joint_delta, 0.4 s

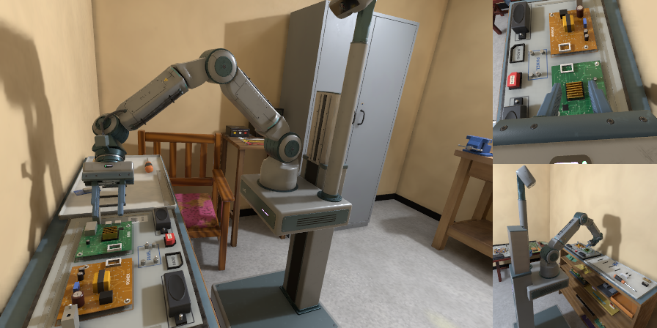R joints -7 43 0 86 -127 -56 -113, 642 228 92, 2 68 -74, 100 -4 0, 42. Torso joints 483. Base. Camera 574 871 417, -38 -88 -30, -93 37 9

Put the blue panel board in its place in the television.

R553443464571548551528513 B500500500
